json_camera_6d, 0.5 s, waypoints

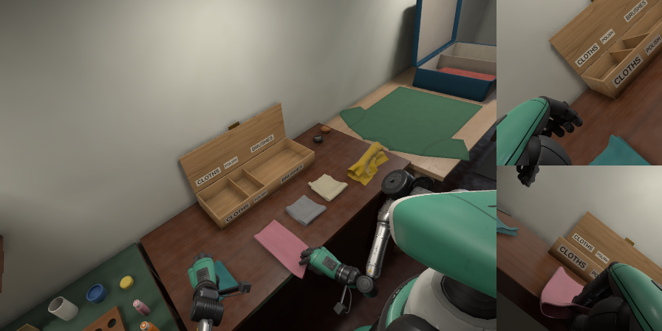R 199 348 902, -36 34 87, -65 -76 2, 0, tips 15 38 126, 22 53 126, 4 52 127, -13 49 122, -28 49 110. L -114 343 809, 3 48 88, 36 81 -46, 69, tips 15 -5 124, 21 -89 126, 4 -89 126, -13 -90 122, -27 -92 108. Base. Camera 1692, -15 -75 -65
{"right": {"position": [0.199, 0.348, 0.902], "rotation": [-0.668, 0.558, -0.492, -0.651, -0.758, 0.024], "gripper": 0.000, "thumb": [0.015, 0.038, 0.126], "index": [0.022, 0.053, 0.126], "middle": [0.004, 0.052, 0.127], "ring": [-0.013, 0.049, 0.122], "little": [-0.028, 0.049, 0.110]}, "left": {"position": [-0.114, 0.343, 0.809], "rotation": [0.933, -0.328, 0.148, 0.359, 0.815, -0.455], "gripper": 0.069, "thumb": [0.015, -0.005, 0.124], "index": [0.021, -0.089, 0.126], "middle": [0.004, -0.089, 0.126], "ring": [-0.013, -0.090, 0.122], "little": [-0.027, -0.092, 0.108]}, "base": [0.000, 0.000, 0.000]}

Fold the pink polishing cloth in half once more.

{"right": {"position": [0.200, 0.348, 0.901], "rotation": [-0.668, 0.559, -0.492, -0.652, -0.758, 0.024], "gripper": 0.000, "thumb": [0.017, 0.065, 0.114], "index": [0.020, 0.036, 0.119], "middle": [0.005, 0.044, 0.122], "ring": [-0.013, 0.047, 0.122], "little": [-0.027, 0.048, 0.110]}, "left": {"position": [-0.114, 0.343, 0.809], "rotation": [0.933, -0.328, 0.148, 0.359, 0.815, -0.455], "gripper": 0.070, "thumb": [0.015, -0.004, 0.124], "index": [0.021, -0.089, 0.126], "middle": [0.004, -0.089, 0.126], "ring": [-0.013, -0.090, 0.122], "little": [-0.027, -0.092, 0.108]}, "base": [0.000, 0.000, 0.000]}
